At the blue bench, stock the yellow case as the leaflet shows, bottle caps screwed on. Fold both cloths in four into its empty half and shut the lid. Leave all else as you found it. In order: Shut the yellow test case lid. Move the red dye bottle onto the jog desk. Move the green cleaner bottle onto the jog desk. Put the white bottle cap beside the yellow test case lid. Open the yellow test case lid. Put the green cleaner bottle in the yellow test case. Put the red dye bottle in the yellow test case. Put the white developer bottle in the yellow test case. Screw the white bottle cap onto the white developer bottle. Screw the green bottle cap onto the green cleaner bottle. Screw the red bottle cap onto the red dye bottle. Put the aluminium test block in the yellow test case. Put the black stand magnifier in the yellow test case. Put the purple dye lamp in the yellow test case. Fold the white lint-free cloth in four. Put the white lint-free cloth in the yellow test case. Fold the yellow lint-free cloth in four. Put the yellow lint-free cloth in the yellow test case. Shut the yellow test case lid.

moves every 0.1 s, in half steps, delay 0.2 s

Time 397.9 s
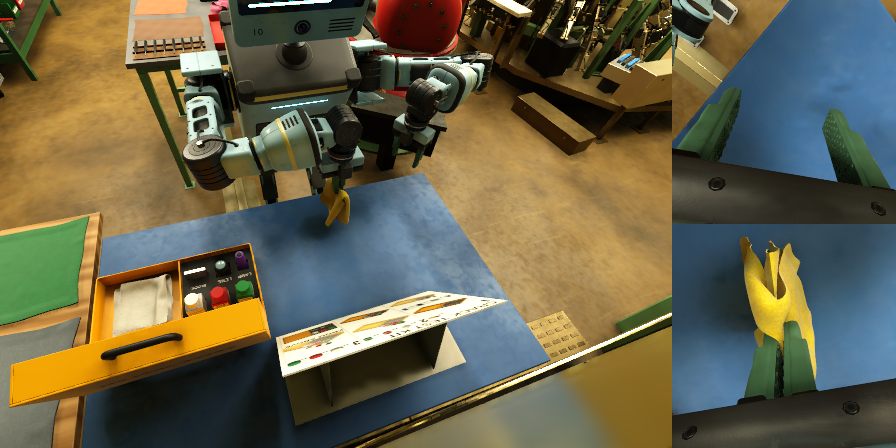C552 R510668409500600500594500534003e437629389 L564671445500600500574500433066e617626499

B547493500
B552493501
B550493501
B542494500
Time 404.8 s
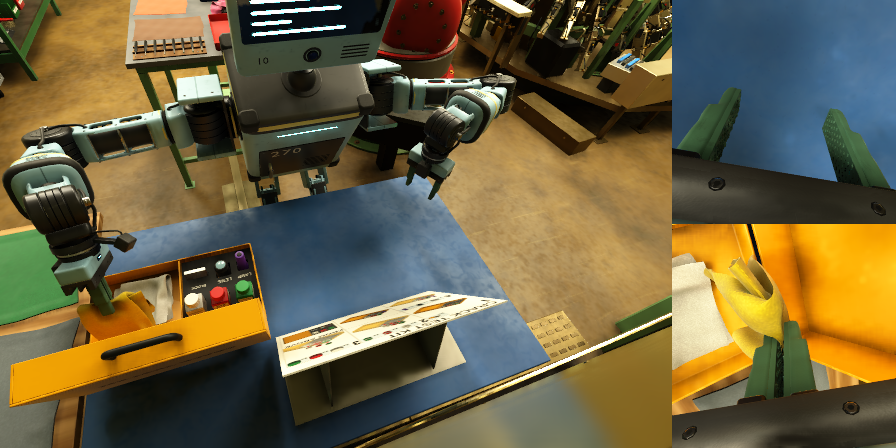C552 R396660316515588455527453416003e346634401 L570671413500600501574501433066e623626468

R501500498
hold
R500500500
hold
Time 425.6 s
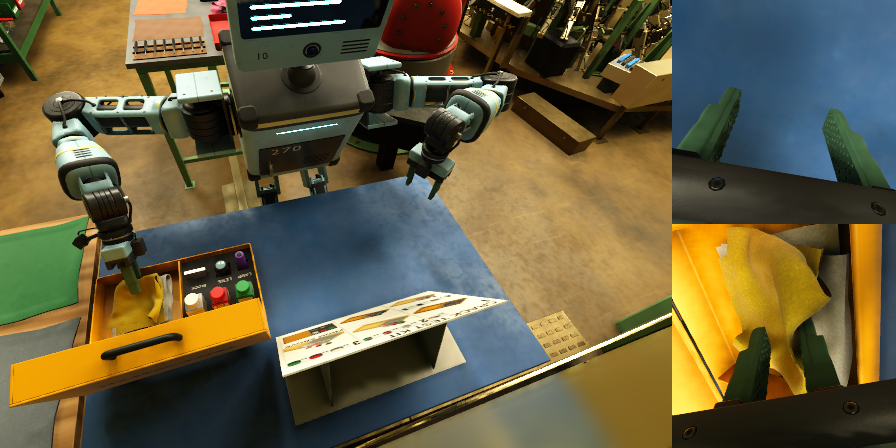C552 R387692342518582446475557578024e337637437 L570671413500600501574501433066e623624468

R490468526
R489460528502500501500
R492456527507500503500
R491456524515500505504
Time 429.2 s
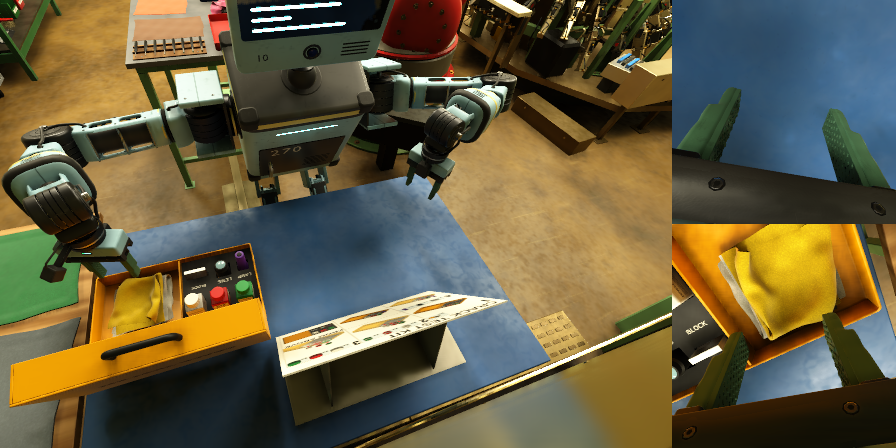C552 R390666340501600499401500485060e346634401 L570671413500600501574501433066e623625468

R514498498502464501500
R512498499500464500500
R512498499500464500500
R513498500500462500500
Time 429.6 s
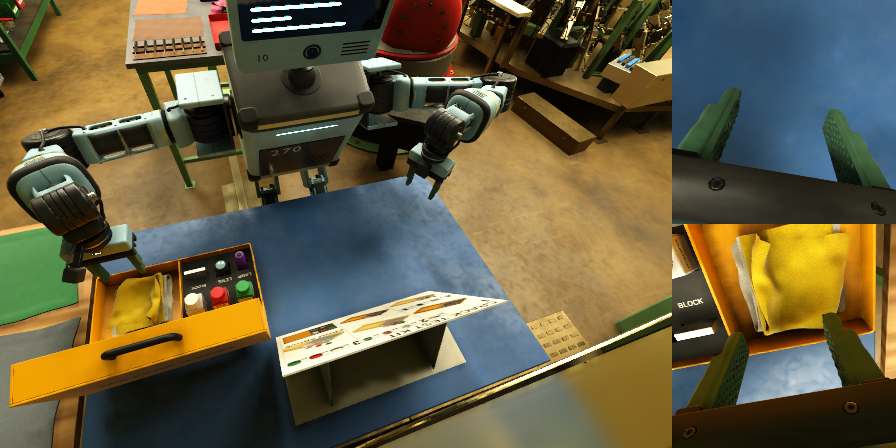C552 R393666340500600499408500461060e347634398 L570671413500600501574501433066e623625468

R513498500500462500500e502496492
R513498500499464502500e502494492
R513498500499464502500e502496492
R513500500500464500500e504498491
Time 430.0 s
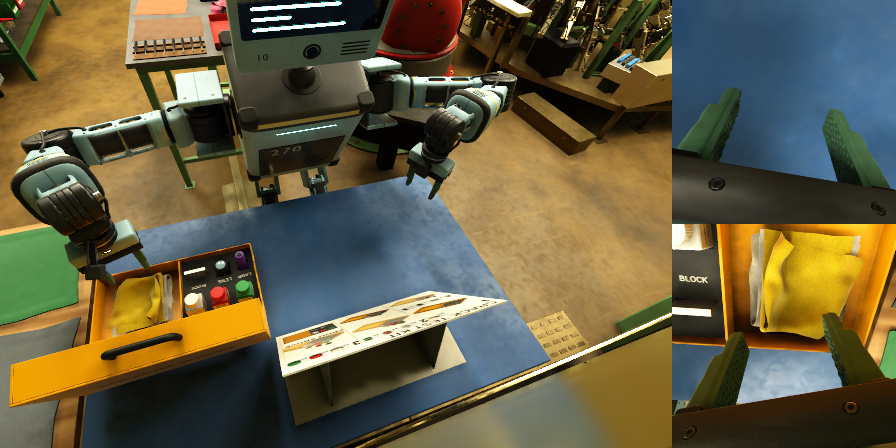C552 R396665340500600499422499437060e348633397 L570671413500600501574501433066e623624468

R513498500500464500500
R513498500500462500500
R513498500502462501500
R513498500502464501500
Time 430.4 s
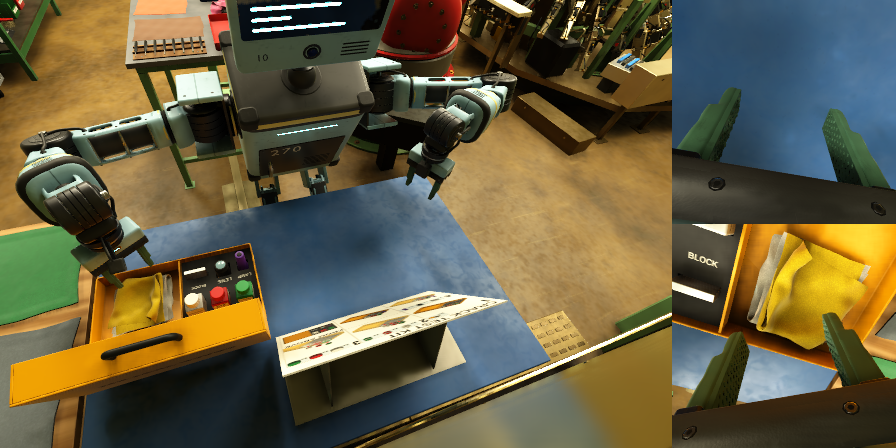C552 R399665339500600499447499415060e349633395 L570671413500600501574501433066e623625468

R513500500500464500500
R513500500500464500500
R514498498500464500500
R514498498500464500500
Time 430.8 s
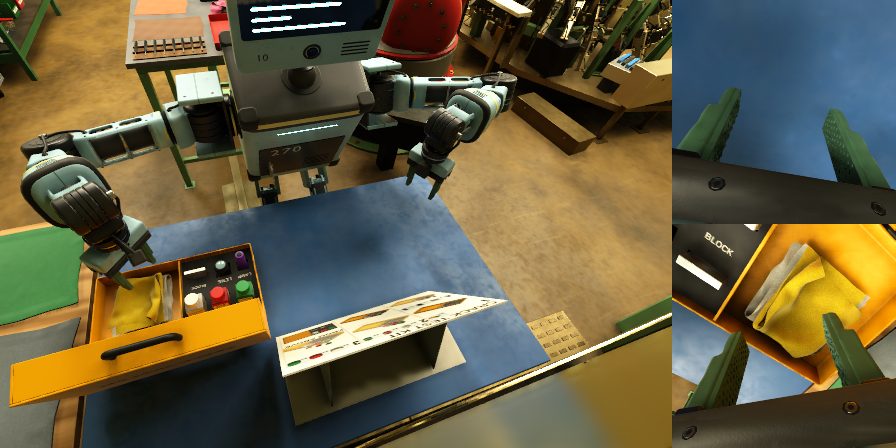C552 R402665339500600500472500404060e351633393 L570671413500600501574501433066e623625468

R513498500500462500500
R513498500500462500500
R514498498500464500500
R514498498499464502500
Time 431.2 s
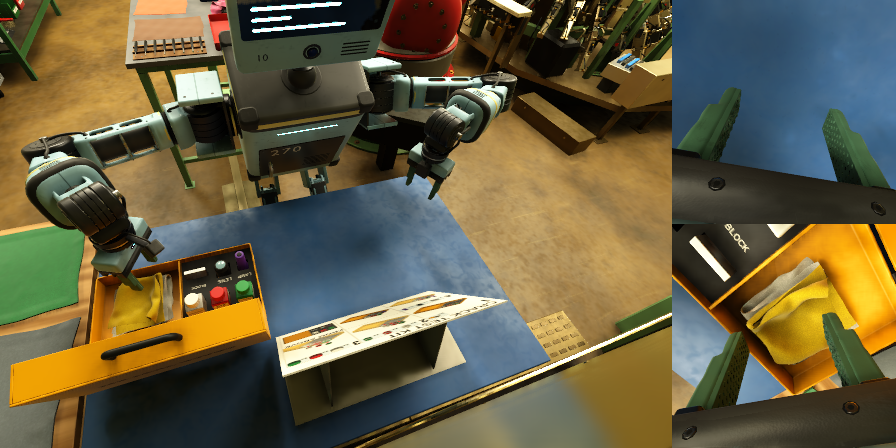C552 R404664339500600500497500400060e352634391 L570671413500600501574501433066e623625468

R512498499499464502500
R512498499500464500500
R512498499500472500500e503494495
R507500499500480500500
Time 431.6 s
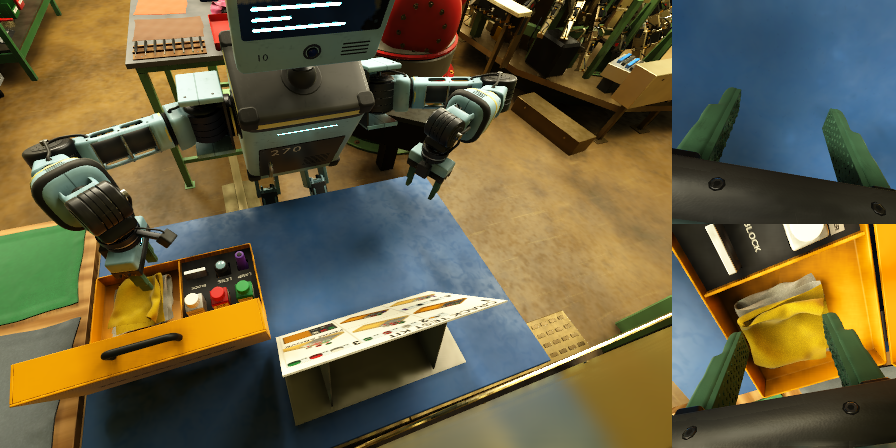C552 R408664339500600499528499404060e354634389 L570671413500600501574501433066e623625468

R504500500500490500500
hold
R500500500500500500500
hold
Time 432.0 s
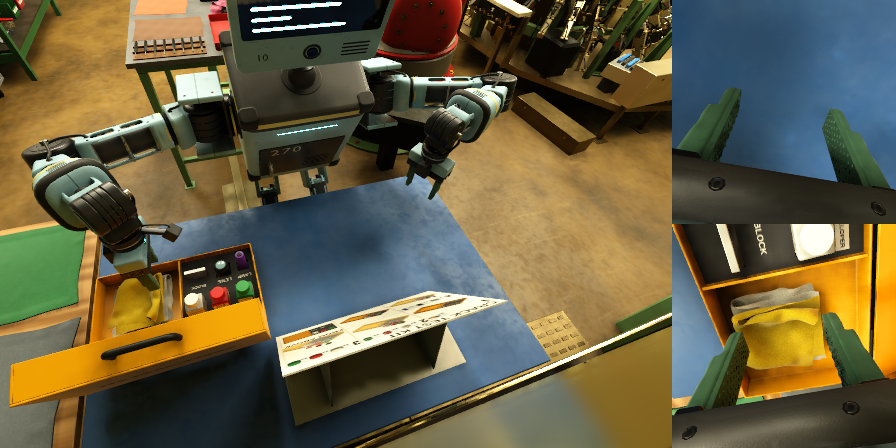C552 R409664339500600499534499406060e354633388 L570671413500600501574501433066e623625468

R499496497
R500478491500500496500
R503456484499498488500
R505436476497498483500
R503422469496498480500
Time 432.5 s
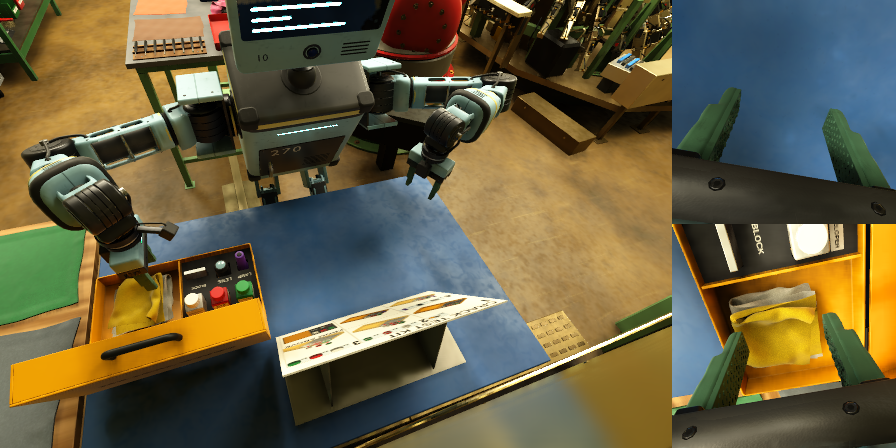C552 R409657336506600498535497406060e355632387 L570671413500600501574501433066e623625468

R504416467496498480500
R505418465496498480500
R507424455495500478500
R509432442495500478500e530474472
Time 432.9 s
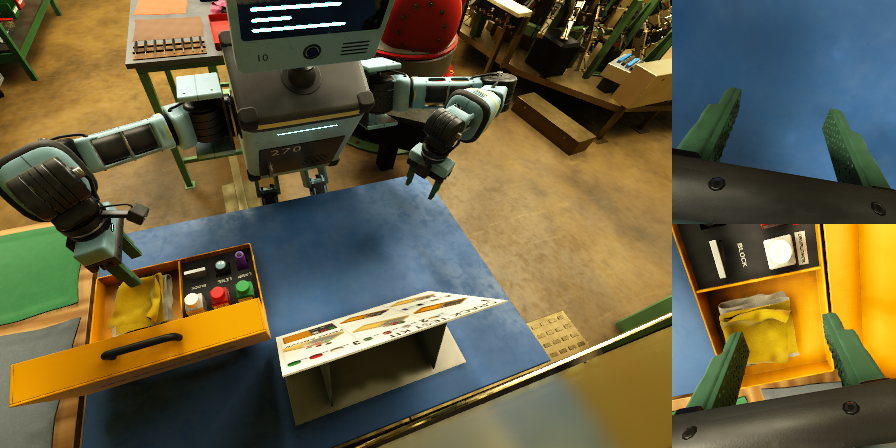C552 R410641330519598496535489407060e358628383 L570671413500600501574501433066e623625468

R512442431495498478500e540472466 Le501506498
R515450423495500478500e545474464
R517458420497500479500
R518462418494500480500
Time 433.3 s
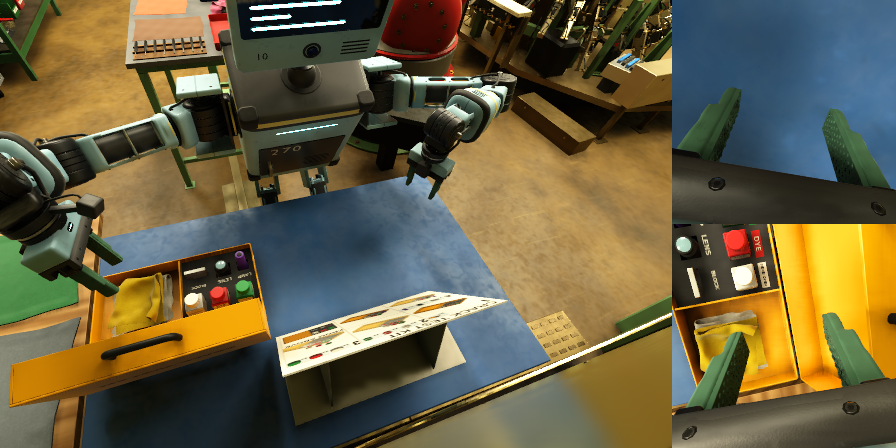C552 R412628315536593493533480408060e367623376 L570671413500600501574501433066e623625468

R521484417496500485500
R522500418497500492500
R520512432
R514514451
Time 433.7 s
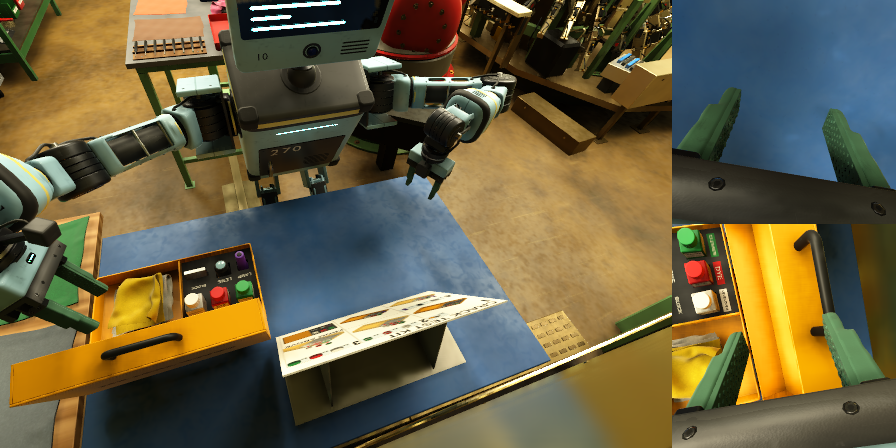C552 R417623297548587492531475408060e383616366 L570671413500600501574501433066e623625468

R505508474
hold
hold
hold
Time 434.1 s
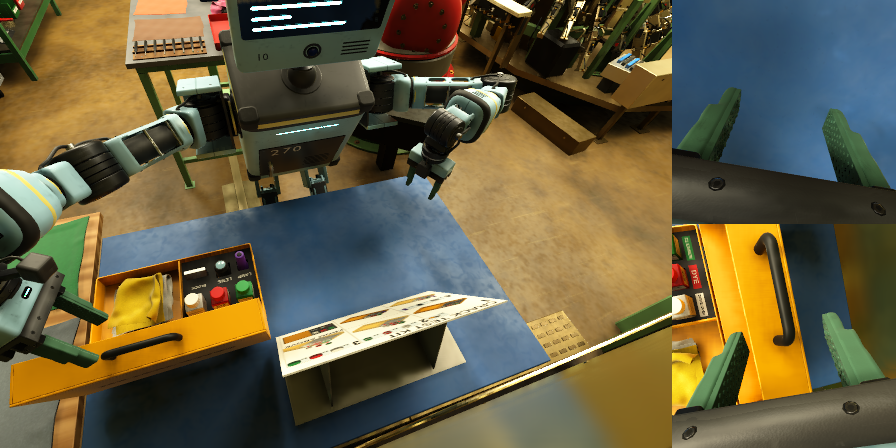C552 R419625291548587491530474408060e391613363 L570671413500600501574501433066e623625468

R505512498500502500496
R512522499500502500490
R514530498
R517532497500500500493
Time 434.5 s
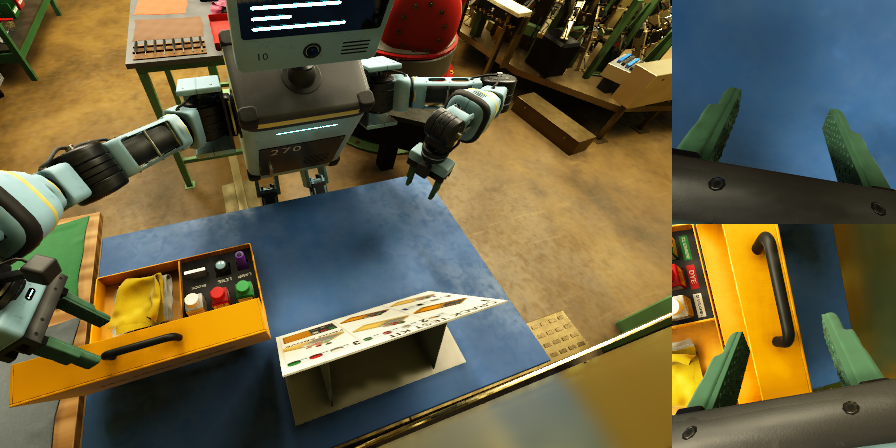C552 R420628291547588491530474408050e389616364 L570671413500600501574501433066e623625468

R520536496
R520536496500500500497
R514528498
R510520498
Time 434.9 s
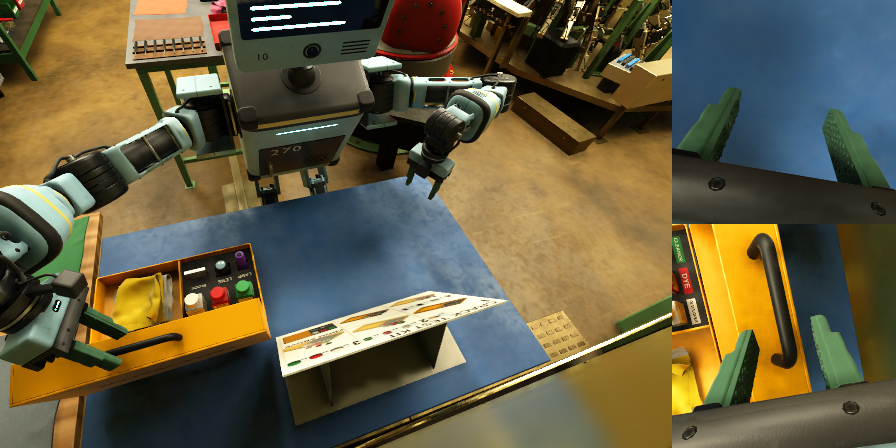C552 R424635290547588491530475408040e387621363 L570671413500600501574501433066e623625468

hold
R503502499
hold
hold
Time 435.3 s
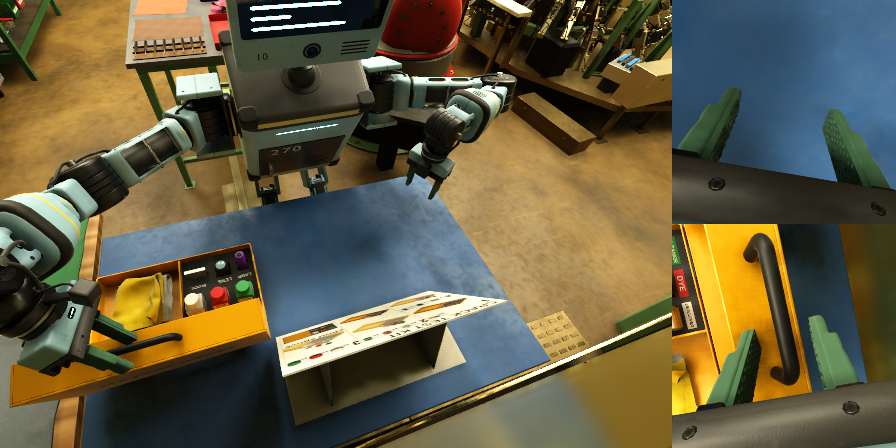C552 R425637289547588491530474408040e387622363 L570671413500600501574501433066e623625468

R500500500500500500497
hold
R500500500500500500497
hold
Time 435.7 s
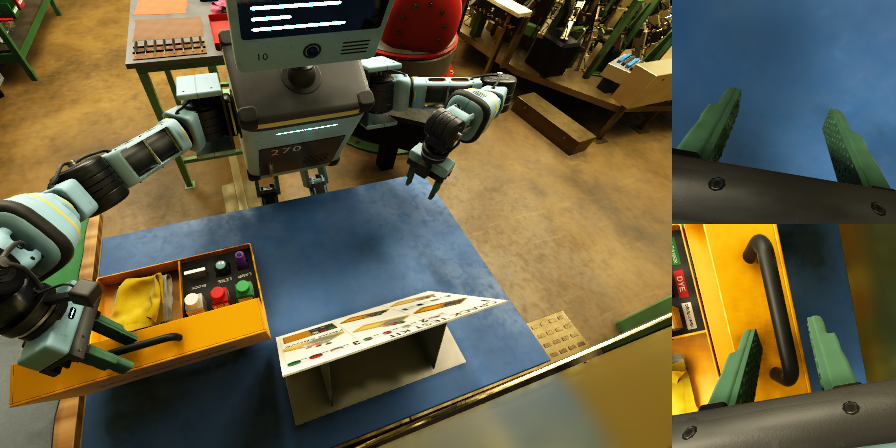C552 R425637289547588491530475408035e387622363 L570671413500600501574501433066e623625468

R500500500500500500497
hold
R500500500500500500497
hold
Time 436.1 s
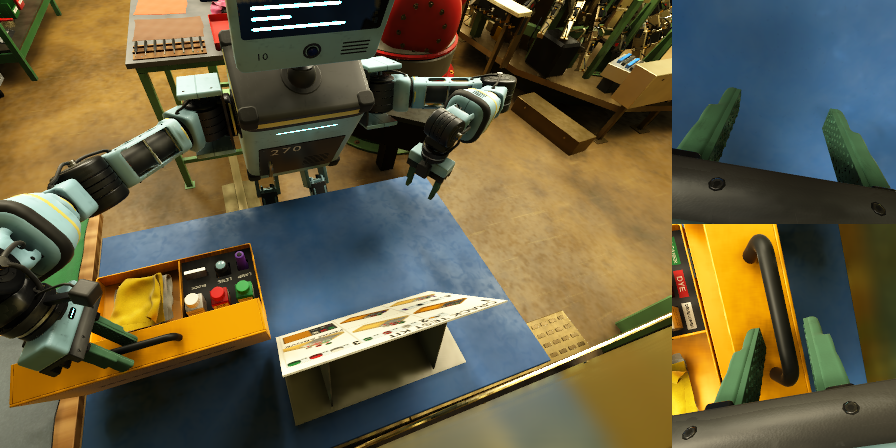C552 R425637289547588491530475408029e387622363 L570671413500600501574501433066e623625468

R500500500500500500497
hold
R500500500500500500497
hold
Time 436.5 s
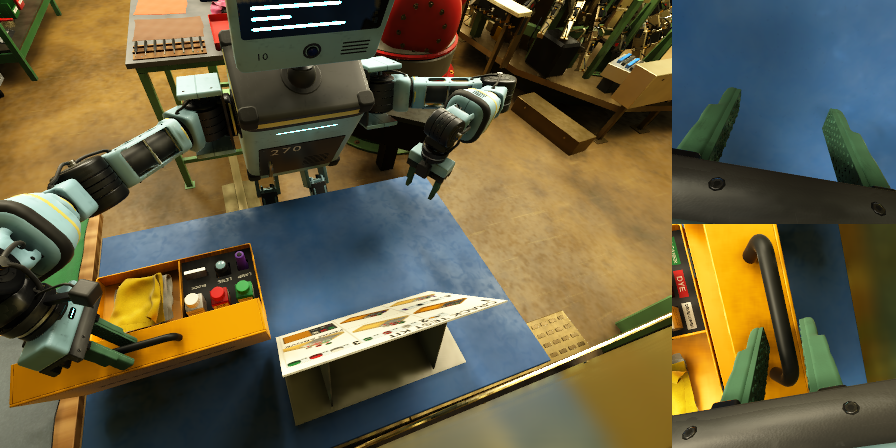C552 R425637289547588491530475408023e387622363 L570671413500600501574501433066e623625468

R500500500500500500497
hold
R500500500500500500497
hold
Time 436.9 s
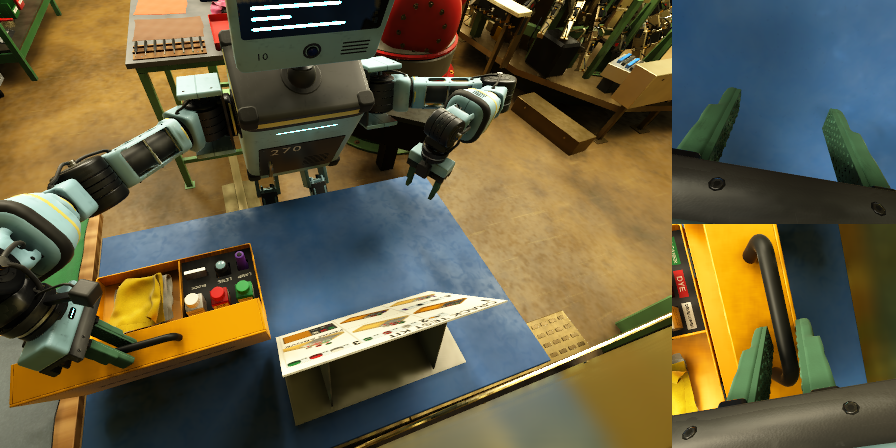C552 R425637289547588491530475408017e387622363 L570671413500600501574501433066e623625468

R500500500500500500497
hold
R500500500500500500497
hold
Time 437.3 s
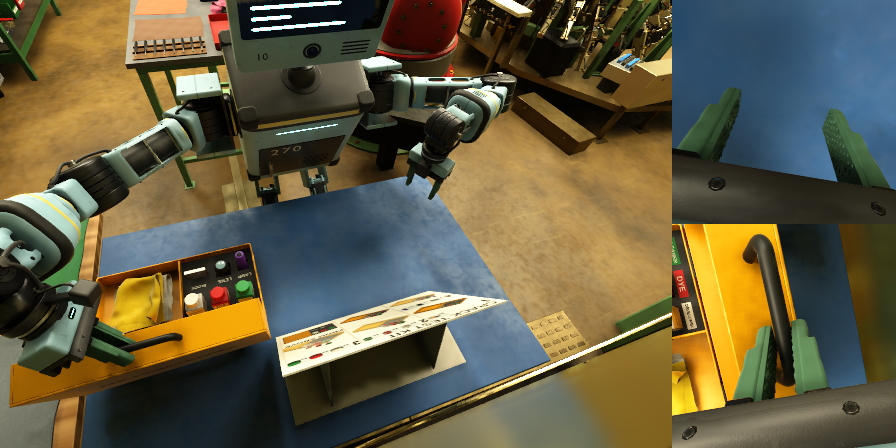C552 R425637289547588491530474408012e387622363 L570671413500600501574501433066e623625468

R500500500500500500497
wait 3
R496496514498500499500
R492490527496500498500
R488486541496500498507
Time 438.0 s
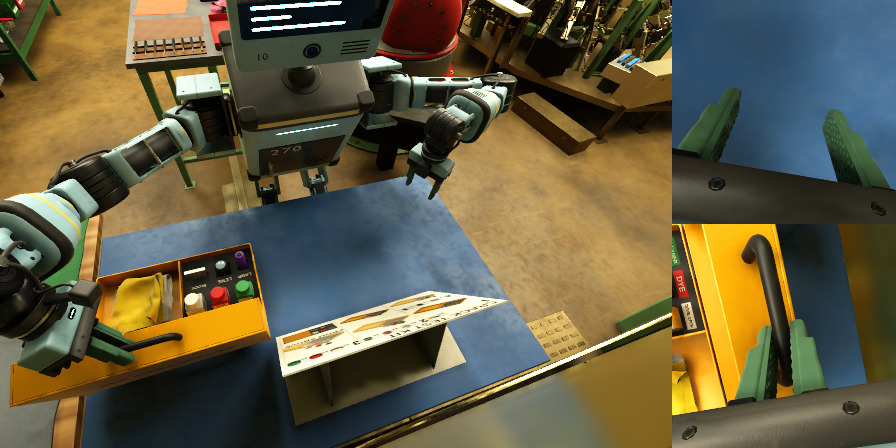C552 R425637290547587490529474408012e385623364 L570671413500600501574501433066e623625468

R484486550496498498500
R484488554496498498500
R484492554496500498500
R484494554496500498500
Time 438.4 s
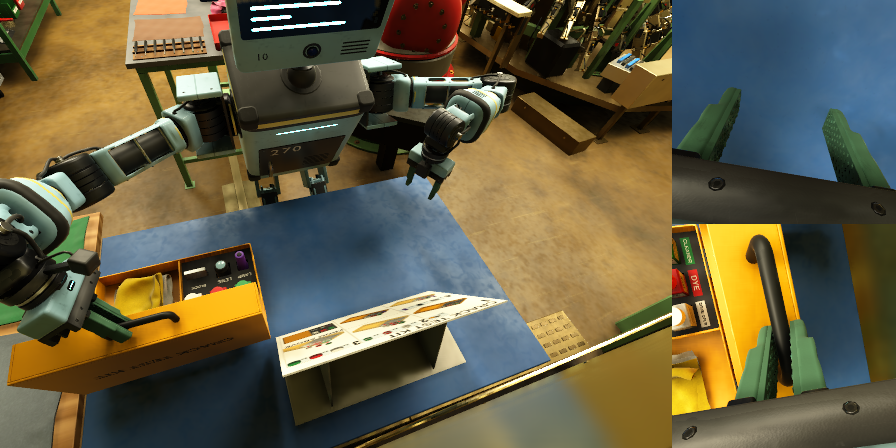C552 R422634300549586487529469409012e373626370 L570671413499600501574501433066e623625468

R484498554496498498500
R485500552496498498500
R483502552498500499500
R483506552496500498500
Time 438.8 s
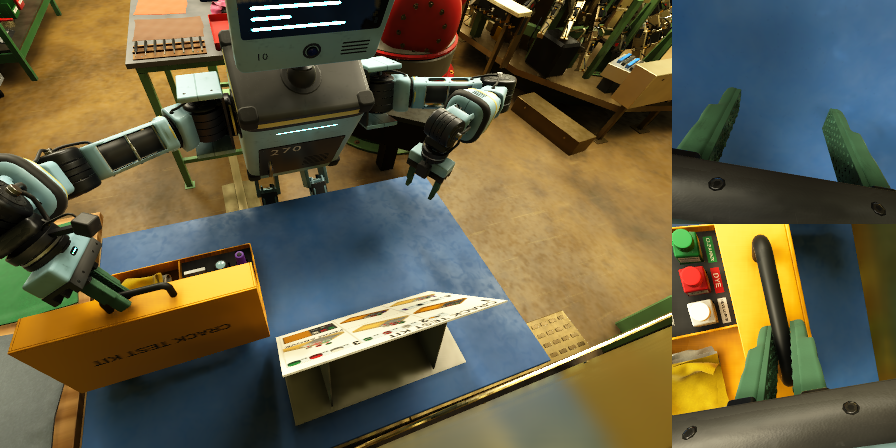C552 R418633312550585483529466411012e363629379 L570671413499600501574501433066e623625468

R483508552496500498500
R482512553496500498500
R483514552496500498500
R484516550496500498500
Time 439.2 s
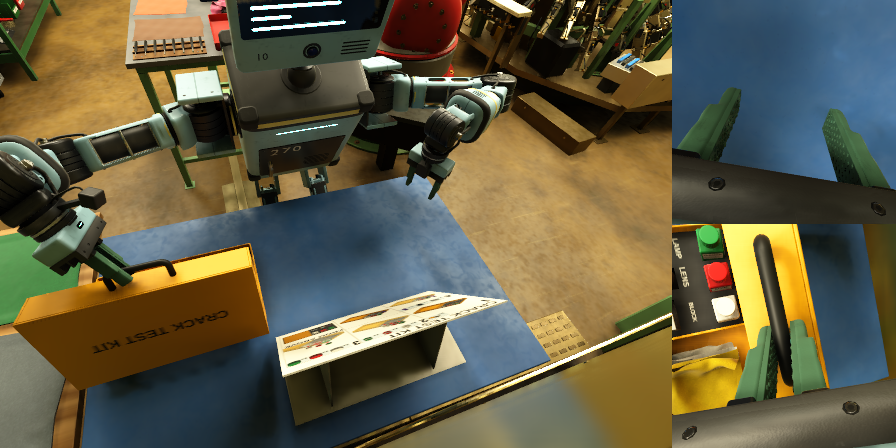C552 R414634324551584480528462412012e353631389 L570671413499600501574501433066e623625468

R484518550496500498500
R485520548496500498500
R485522548496500498500
R485524546496500498500
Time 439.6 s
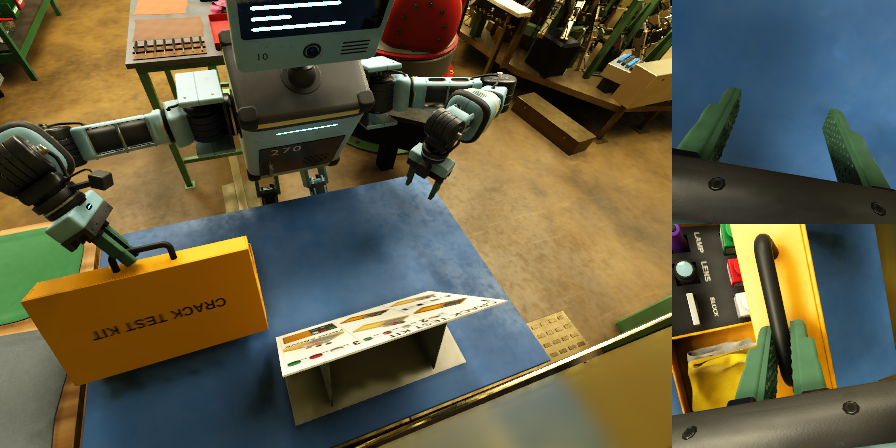C552 R410639336552582477528458414012e345632403 L570671413499600501574501433066e623625468

R484526545496500498500e475502563
R484528545496500498500e479508565
R484530543496500498500e482504567
R485534542496500498500
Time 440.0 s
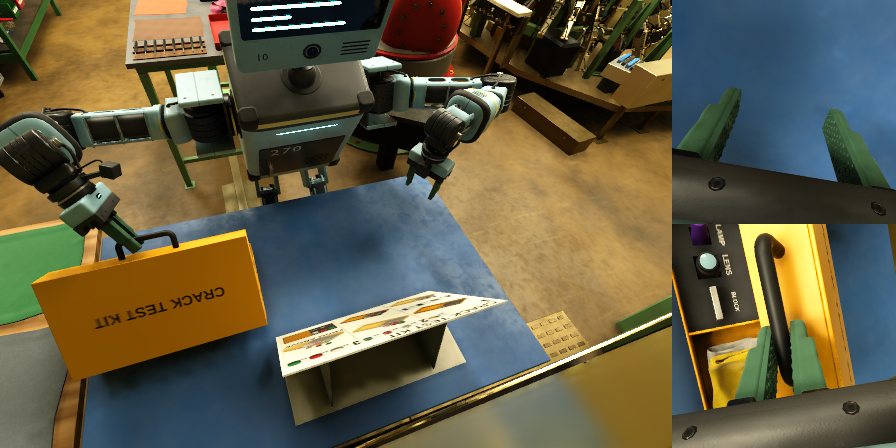C552 R407645346553581474528455415012e340632417 L570671413499600501574501433066e623625468

R486536540496500498500
R485538537495500497500
R486538535495500497500
R487540534496502498500
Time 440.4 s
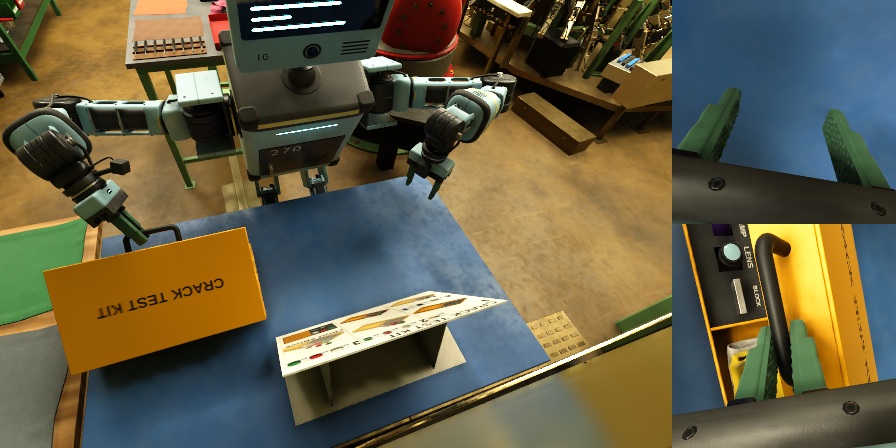C552 R404653354554579471527451417012e338632432 L570671413499600501574501433066e623625468

R488542532496502498500
R488544530496500498500
R487546527496500498500e504508554
R488546525496500498500e505512546
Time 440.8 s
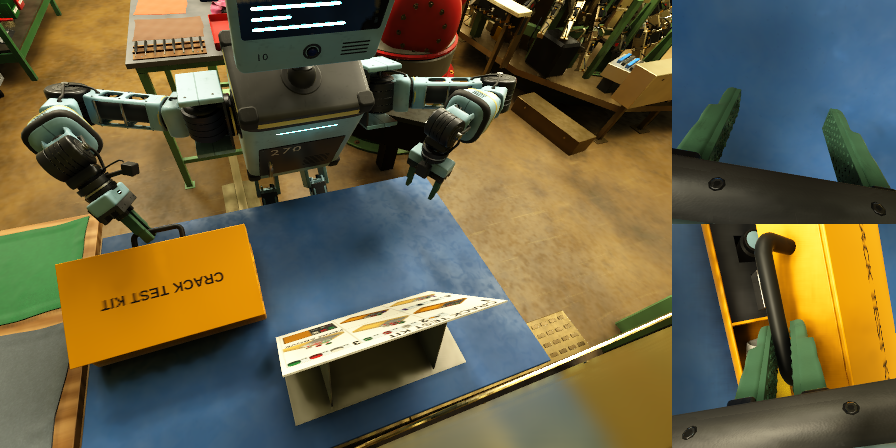C552 R403662360555577468527448419012e338632445 L570671413500600501574501433066e623625468

R489548524495502497500
R490550522496502498500
R491548520496500498500
R493538515
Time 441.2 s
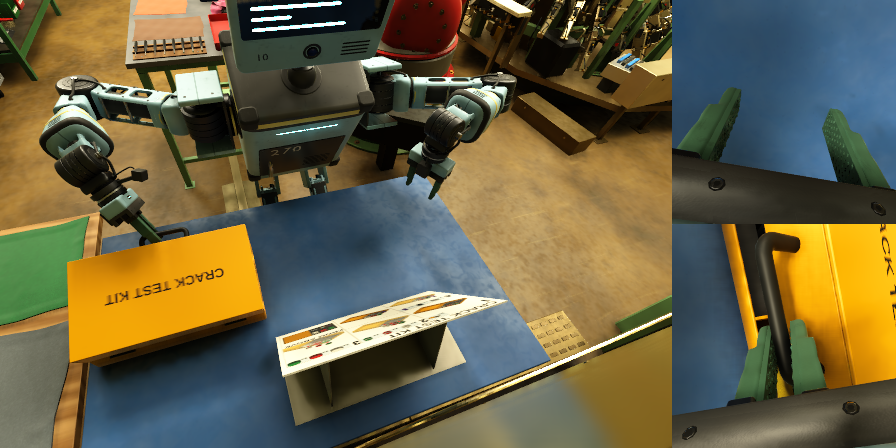C552 R401673365556575465526444421012e339634455 L570671413500600501574501433066e623625468

R493528510498500499500
R495514506
hold
hold
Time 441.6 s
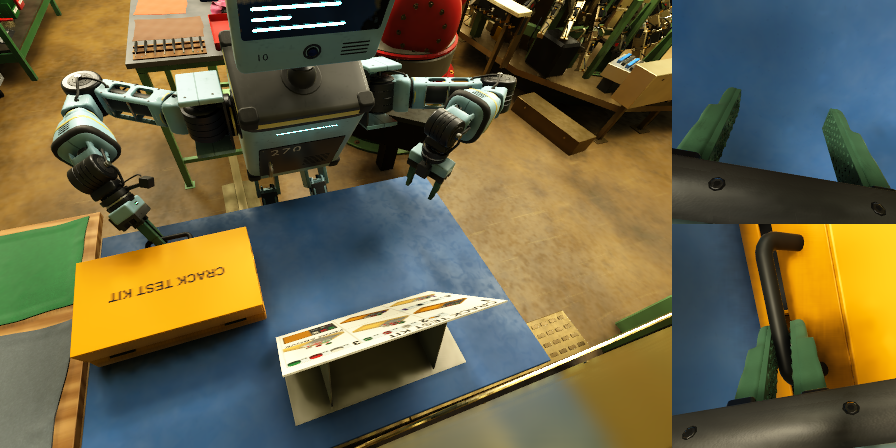C552 R400680367556574464526442422012e340634459 L570671413500600501574501433066e623625468

R497498503
R496502505
R496504505
R494506504
R493508506
R493508506500502500500
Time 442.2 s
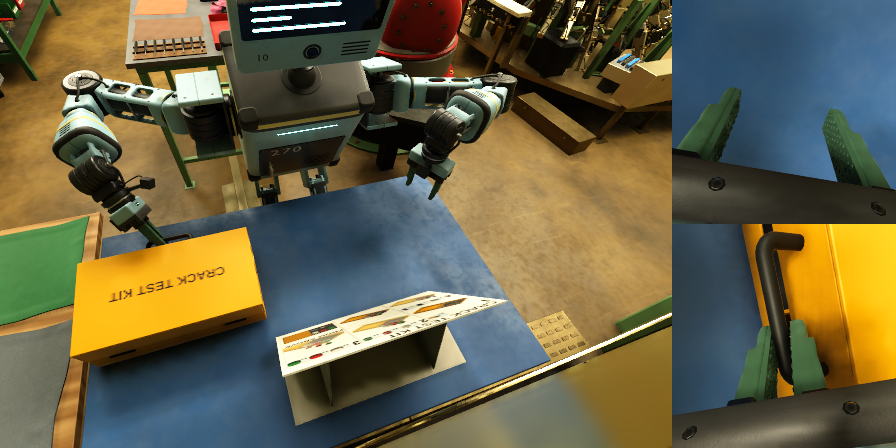C552 R400681367556574464526442422012e340634459 L570671413500600501574501433066e623625468

R493508506
R493508506e502506505
R493510506e502508505
R491510505
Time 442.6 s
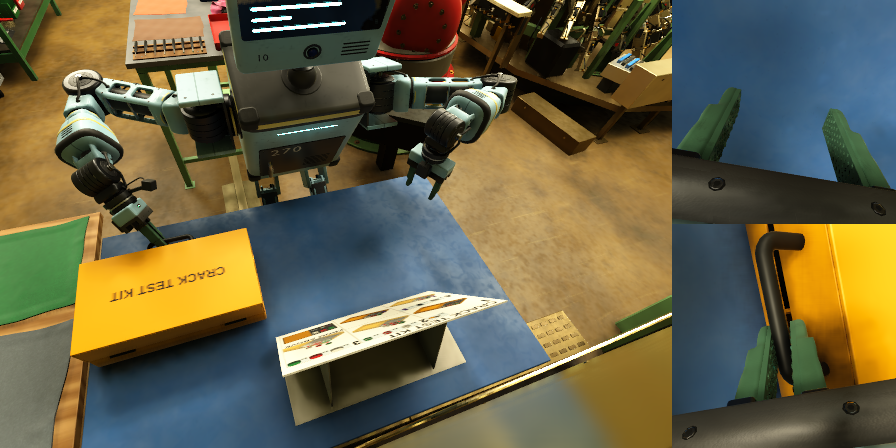C552 R400683368556574463525442423012e340635460 L570671413500600501574501433066e623625468

R491510505
R491508505500502500500
R491510505
R493508506
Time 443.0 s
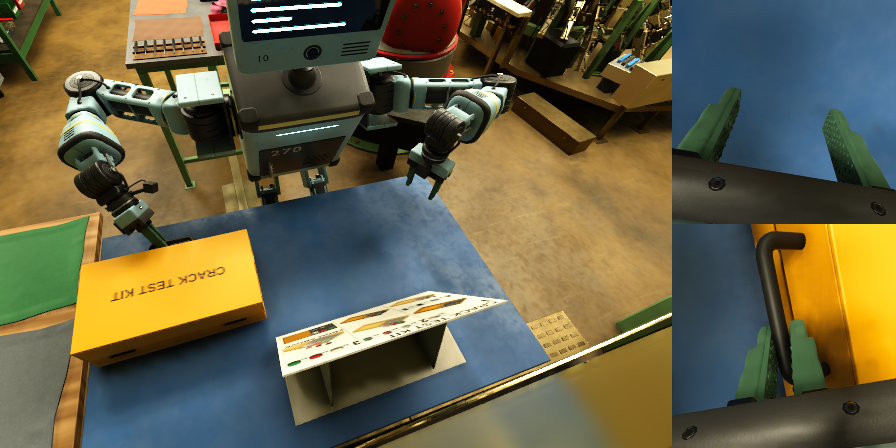C552 R400686368556574463525442423012e340636460 L570671413499600501574501433066e623625468

R499500502500500500500
hold
hold
hold
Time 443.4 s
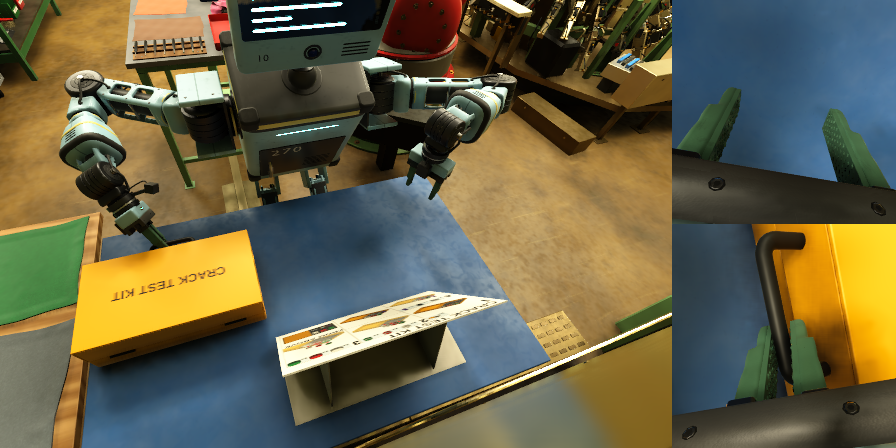C552 R400686368557573462525441423012e340636461 L570671413500600501574501433066e623625468

hold
hold
R500500500500500500500
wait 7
R500500500500500500518
hold
hold
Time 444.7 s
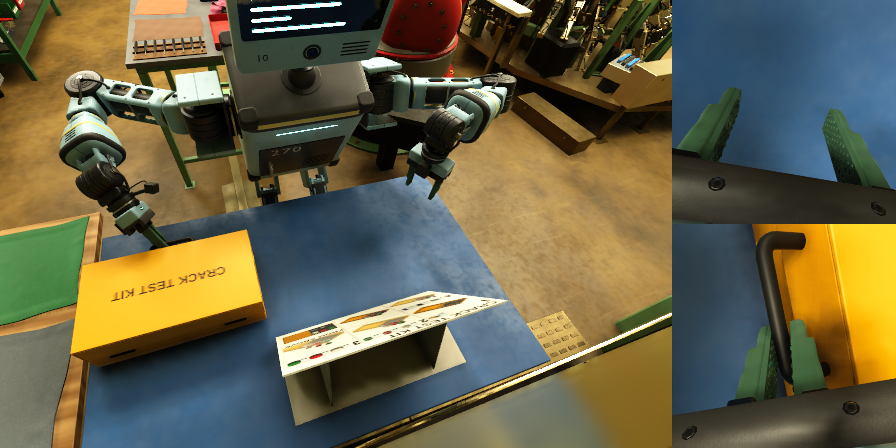C552 R400686368557573462525441424024e340636460 L570671413500600501574501433066e623625468

hold
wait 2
R494492504
R487486509502500501500
R483480512
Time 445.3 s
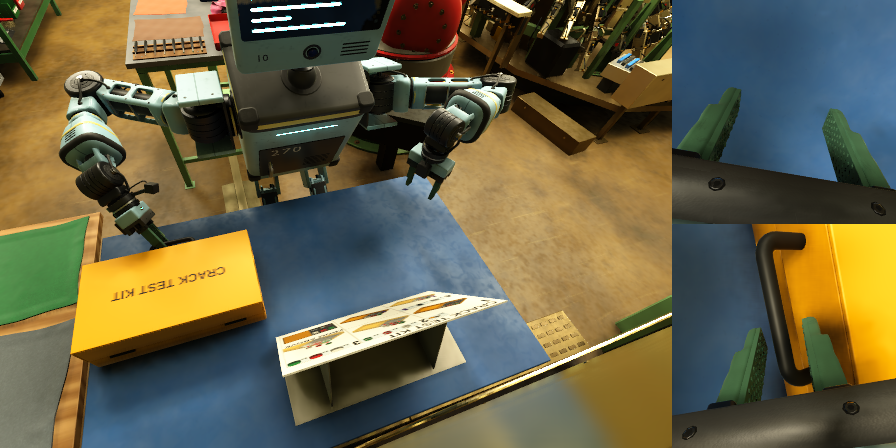C552 R400686368557573462525441424030e340636461 L570671413500600501574501433066e623625468

R481476513
R479474512
R482474511
R484480510
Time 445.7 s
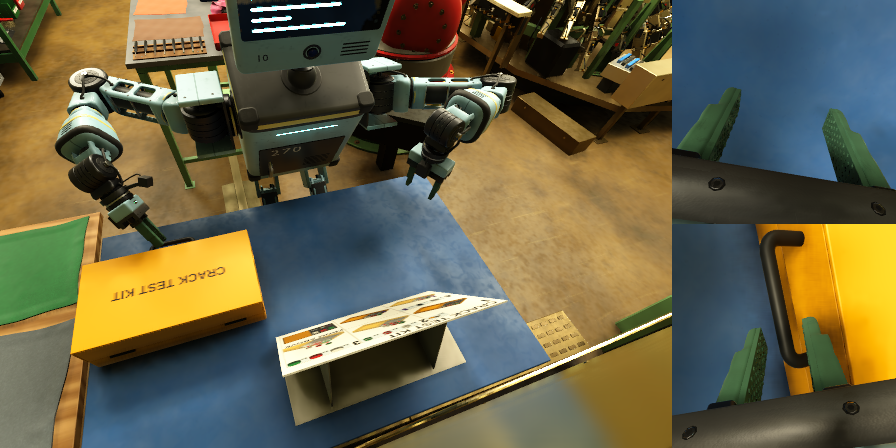C552 R396681371556573462525441423030e342635466 L570671413500600501574501433066e623625468

R488486508
R494492504
hold
hold
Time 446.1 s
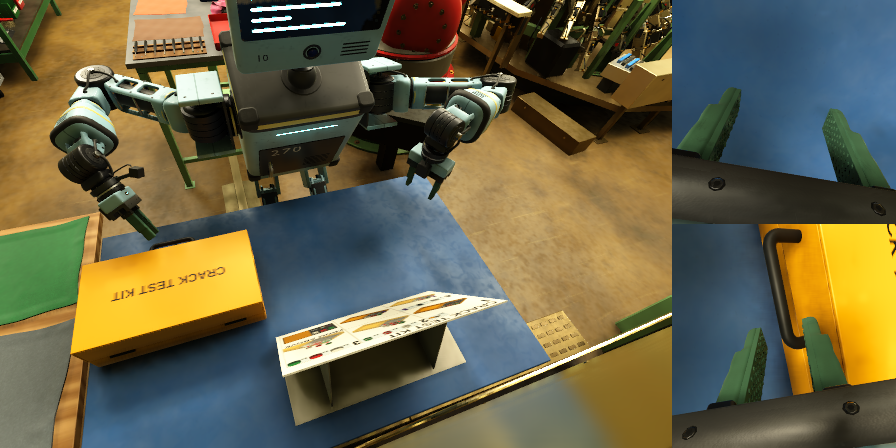C552 R393677373557573462525441423030e343635469 L570671413500600501574501433066e623625468

R498490499502500505510
R496476500506498511526
R493466501509496515500e493482477
R491460500510496518522e492482470
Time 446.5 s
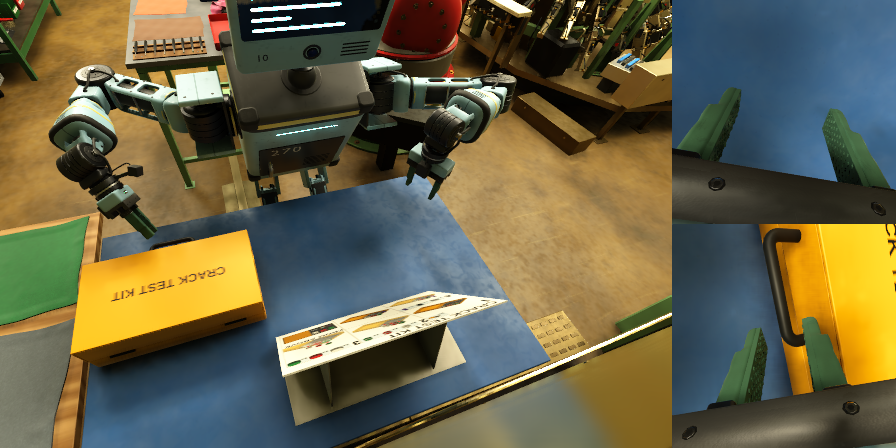C552 R392674373554577464528444422049e343633468 L570671413500600501574501433066e623625468

R491458500510496520500
R493460501509496519510
R496466500509496515500
R496476500507496510500
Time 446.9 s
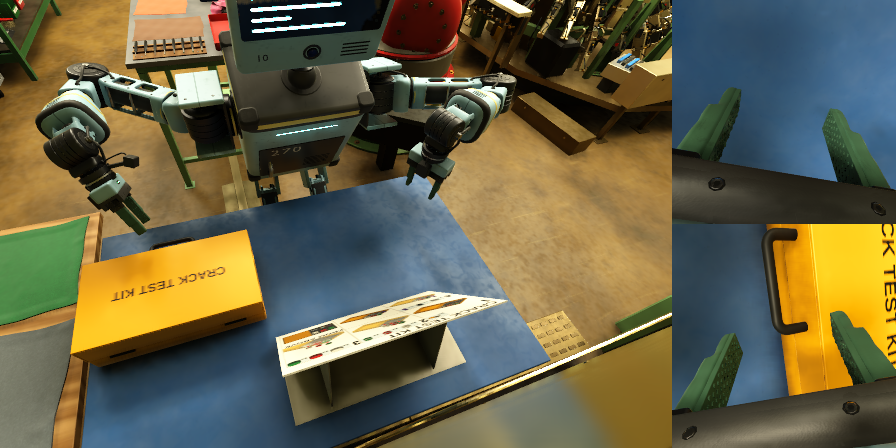C552 R390666374544585471537453420078e341629461 L570671413500600501574501433066e623625468

R496488500502498505500
hold
hold
hold
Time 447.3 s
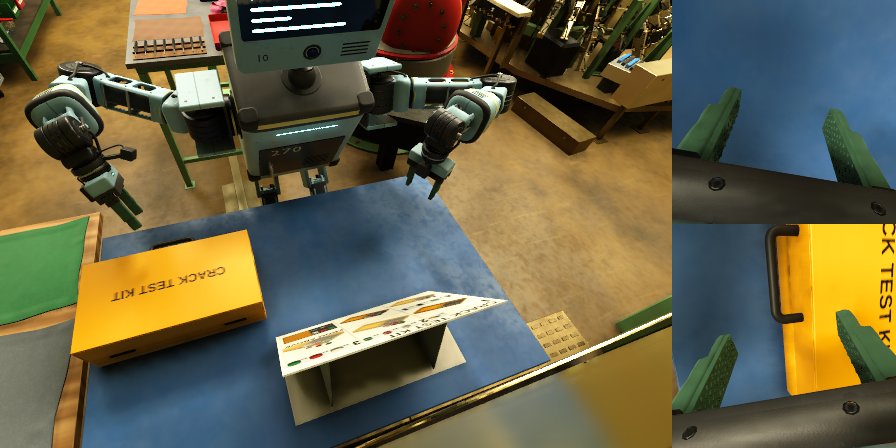C552 R389662374539589475542458419080e340627458 L570671413500600501574501433066e623625468

B499500500
B491500500
B477500500
R499498506500500500500 B462500501
B451500501
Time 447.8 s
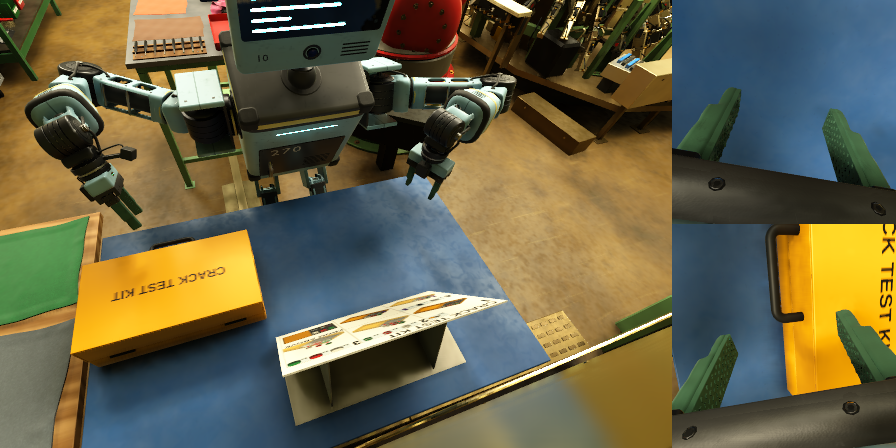C552 R389662375539589475542459419080e339627463 L569672414499600501574501433066e621625472

B447500501
B451500501
B462500501
B477500500
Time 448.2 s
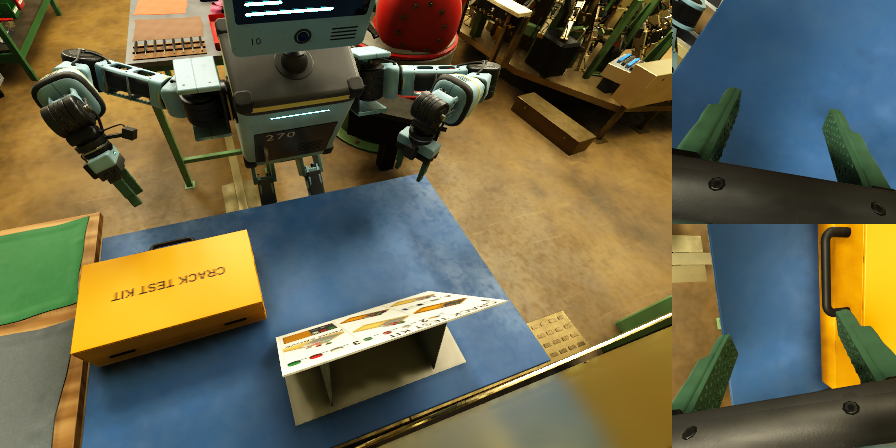C552 R382662396539589475542459419080e332627483 L562671436500600500574501433066e614625493

hold
hold
hold
hold
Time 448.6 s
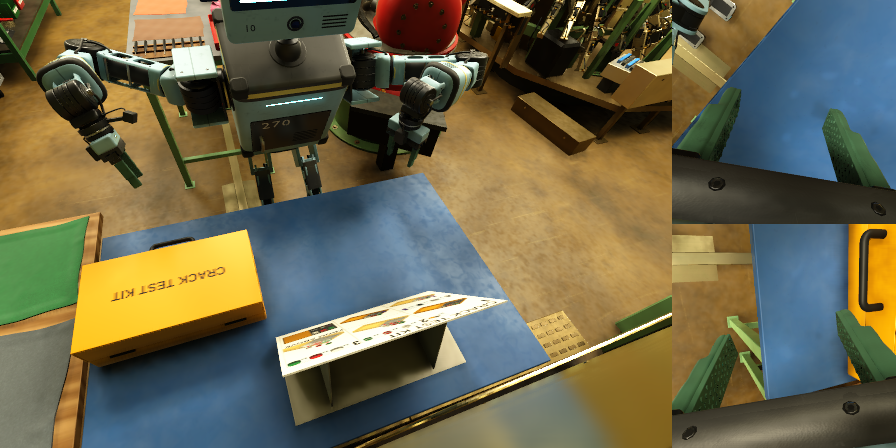C552 R380662404539589475542459419080e330627488 L560671444500600500574501433066e612625499

hold
hold
hold
hold
